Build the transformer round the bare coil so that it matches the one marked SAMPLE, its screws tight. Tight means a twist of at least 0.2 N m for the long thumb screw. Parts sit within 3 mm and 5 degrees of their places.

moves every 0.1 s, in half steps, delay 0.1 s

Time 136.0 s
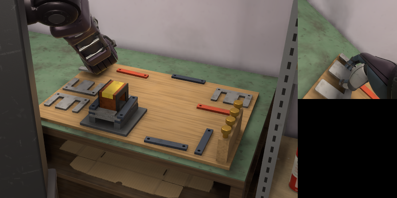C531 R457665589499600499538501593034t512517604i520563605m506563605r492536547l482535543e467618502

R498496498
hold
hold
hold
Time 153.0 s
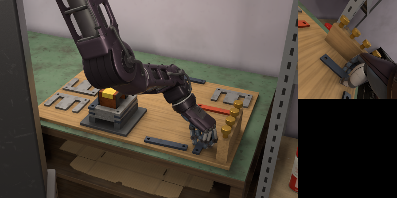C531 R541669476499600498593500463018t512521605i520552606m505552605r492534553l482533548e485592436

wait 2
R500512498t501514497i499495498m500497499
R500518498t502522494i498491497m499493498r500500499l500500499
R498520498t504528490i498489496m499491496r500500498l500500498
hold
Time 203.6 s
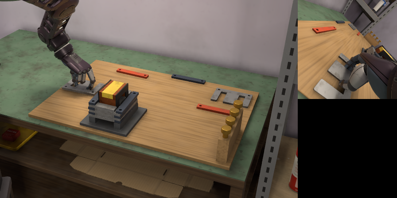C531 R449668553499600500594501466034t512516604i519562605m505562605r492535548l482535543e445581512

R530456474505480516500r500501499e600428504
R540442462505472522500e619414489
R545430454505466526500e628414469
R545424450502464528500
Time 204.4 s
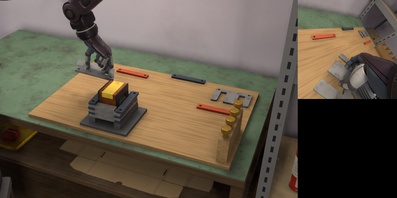C531 R465642537468595497594532510034t512516604i519562605m505562605r492536547l482535543e495552493

R564464434495444512500e579496386
R570478428498442504500e567506380
R572488424504440496500e553508379
R570496424511438487500
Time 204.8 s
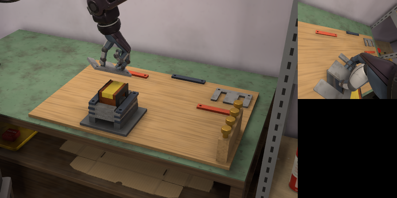C531 R480636523467593482581538546034t512516604i519562605m505562605r492536547l482535543e510552468

R566502424517438479500
R562514429523444477500
R556528435525450479500e509488414
R543540446525458481500e503482454
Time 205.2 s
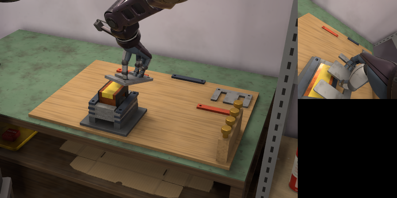C531 R493637509486598484560521577034t512516604i519562605m505562605r492536547l482535543e514552449

R526546459523466487500e499490488
R505544476516476493500e499502514
R492534492508486496500e498508530
R488520501504494498500e498506530
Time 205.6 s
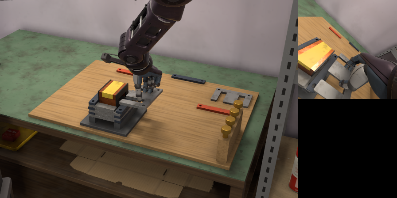C531 R500648500499600499538502592034t512516604i519562605m505562605r492536547l482535543e514550446

R488510503
hold
R496498500
hold
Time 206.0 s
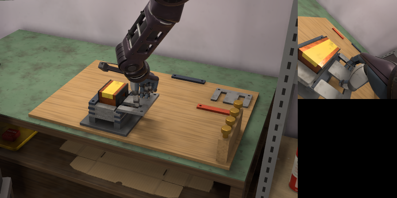C531 R498650501499600500537501593034t512516604i519562605m505562605r492536547l482535543e514551449

hold
Rt505537486
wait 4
R498498502
hold
R496496502
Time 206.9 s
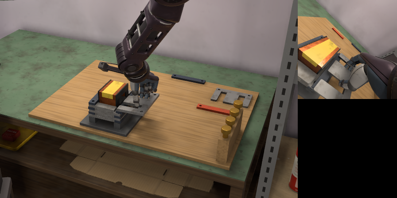C531 R498650501499600500537501593034t512516604i519562605m505562605r492536547l482535543e514551449

hold
hold
hold
R494498504502502500500
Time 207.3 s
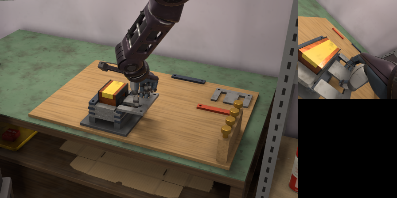C531 R498650501499600500537501593034t512516604i519562605m505562605r492536547l482535543e514551449

R490500507504502502500
R479500511504502502500
R471498512
R465496514
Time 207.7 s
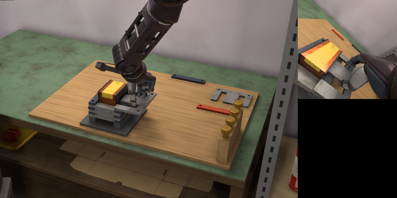C531 R495651503498600502538499592034t512516604i519562605m505562605r492536547l482535543e514552452

R467496512
R475496509
R486498505
R494500502
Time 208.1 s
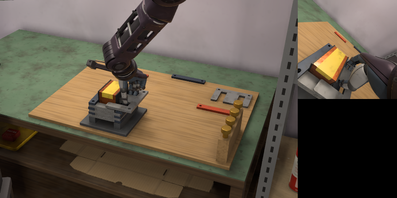C531 R490651505498600502538499592034t512516604i519562605m505562605r492536547l482535543e513554456

R496502500
hold
R498498500
hold
hold
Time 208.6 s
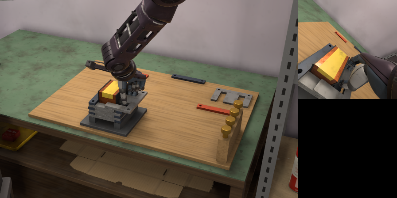C531 R490651505498600502538499592034t512515604i519562606m505562605r492536547l482535543e513554457

R498500500t502520495i499489498m499491497
Rt499500500i500499500m500499500
Rt500498500i500502500m500502500
Rt500496500i500504500m500504500
Rt501492500i500508500m500509500r500500501l500500501
Ri500508500r500499504l500499503
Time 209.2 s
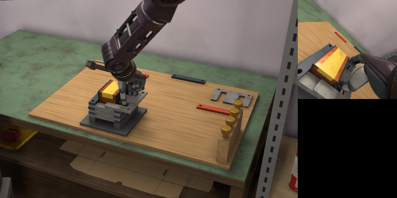C531 R490651505498600502538499592043t512511604i519566606m505567605r492536547l482535543e513554457

Rt501495500i500503500m500502500r500499503
Rt501499500r500499505l501499504
Rt501506500m500498500r500499505l501499504
R498498500t501516499i500495499m500494499r500500502l501499502
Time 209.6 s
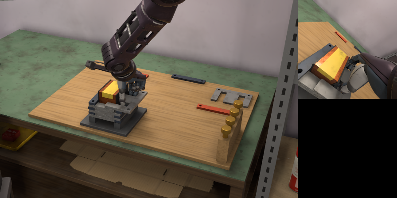C531 R490651505498600502538499592050t513507605i519570606m505569605r492534553l482533548e513554457

R498490500t501522497i500492499m500491498r500500498l500500498
R498478498498498498500t499498500i501500500m500501500r500500501l500500501
R509476484496498496500e508484472
R526486461i500504500r500499502e508476458
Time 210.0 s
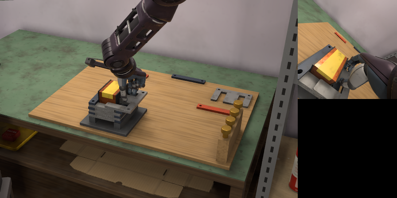C531 R490648504500600500537500593039t513515604i520567605m505567605r492534554l482533549e514552453

R539494446t500495500r500500502e509474454
R543500446l500500501e502474460
R534512460e499484486
R515528483e501508520
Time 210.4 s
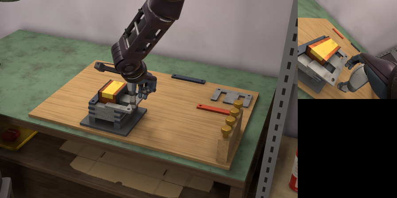C531 R499648493500600500537500593046t512510604i520568605m505569605r492534556l482533550e514547446

R492530502e498518536
R473516512
R461504516
R457500516
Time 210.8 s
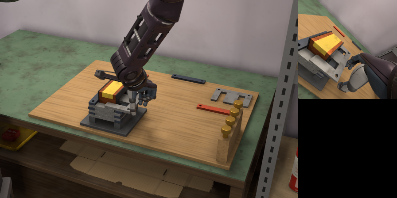C531 R495652495500600500538500593046t512510604i519568605m505569605r492534556l482533550e514551452

R463498514
R475498511i501501500
R486500507
hold
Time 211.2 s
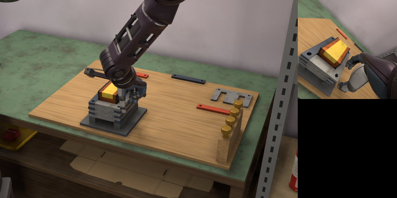C531 R490652497500600500538500593046t512510604i519568605m505569605r492534556l482533550e513553455

R500496498
R510492495i502501501
R519482491
R523470489i500499500
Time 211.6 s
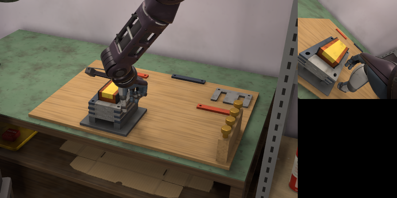C531 R492651496500600500537500593046t513510604i521570606m505569605r492534556l482533550e514551453

R519468491
R508482494
hold
R498500502
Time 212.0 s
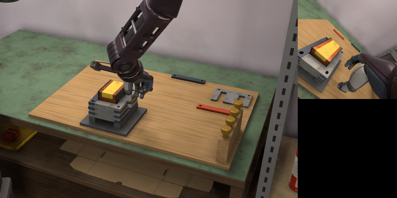C531 R495647494500600500537500593046t513510604i520568605m505569605r492534556l482533550e514547448

hold
hold
hold
R498486500t500505500i500495500m500495500
R498468500
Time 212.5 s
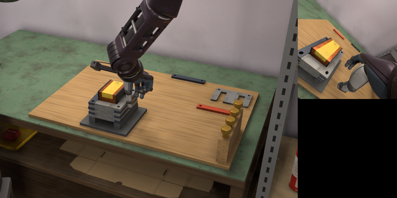C531 R495646495500600500537500593046t513510604i520568605m505569605r492534556l482533550e514546447

R498446500t500505500i500495500
R498428500t500504500i500495500m500495500
R498420500t500504500
R498422500t500504500
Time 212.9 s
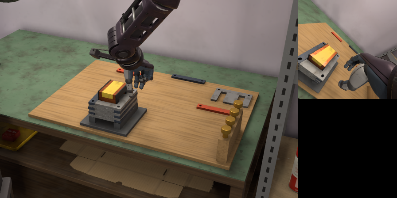C531 R495634495500600500538500593034t513516604i520562605m505562605r492534556l482533550e514537437

R498440502t500507499i499497499m500497499r500500499l500500499
R498460502t500502500i500499500m500499500l500500499
R498480502t500506499i499496500m500497500
Rt500498501i500501501m500500501l500500501
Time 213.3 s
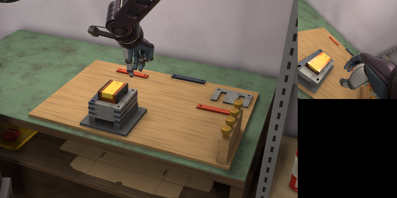C531 R495622494500600500537500593026t513521604i520559605m505559605r492534555l482533550e512530433

Rl500500501
hold
Rm500501500
B498494500
B496485500
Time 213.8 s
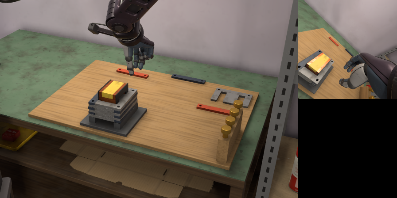C531 R495622495500600500537500593027t513519605i520559606m505559605r492534555l482533550e512530433

B493474500
B490464500
B487456500
B486452500
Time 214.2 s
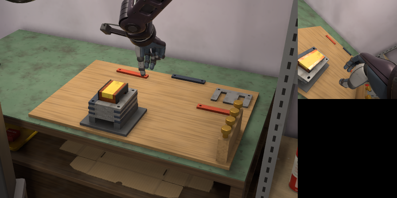C531 R508622493500600500537500593028t513519605i520559606m505560605r492534555l482533550e528530431

B485448499
B485447499
B485449500
B487453500
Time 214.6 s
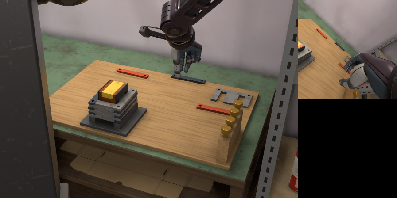C531 R531622491500600500538500593028t513519605i520559606m505560605r492534555l482533550e551530428

B489460500
B491468500
B494479500
B497490500
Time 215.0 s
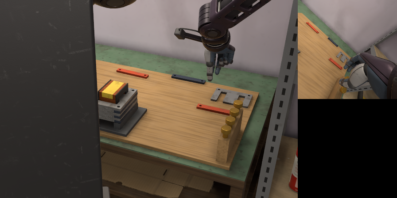C531 R548622489500600500538500593028t513519605i520559606m505560605r492534555l482533550e565530427

hold
hold
hold
hold
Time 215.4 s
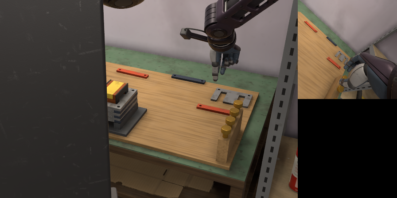C531 R548622489500600500537500593028t513519605i520559606m505560605r492534555l482533550e566530427

hold
hold
hold
hold
